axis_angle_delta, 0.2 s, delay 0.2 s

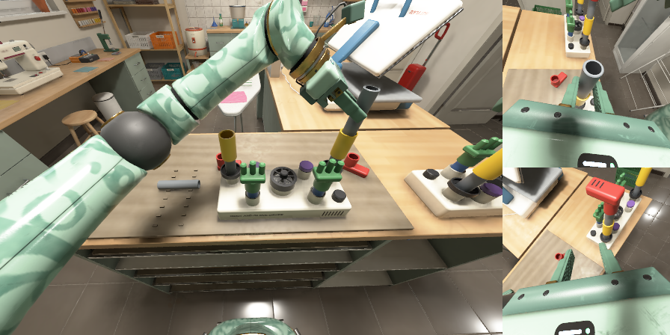R 375 -411 317, 50 -50 -71, -71 -71 0, 47. L 472 -224 266, -21 -79 -58, -97 26 0, 27. Base. Camera 164 -3 430, 69 -2 -72, -3 -100 0

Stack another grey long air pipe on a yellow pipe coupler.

right position: 0.0 0.0 0.0
left position: 0.0 0.0 -0.7; gripper: 2.1
base: 0.0 0.0 0.0
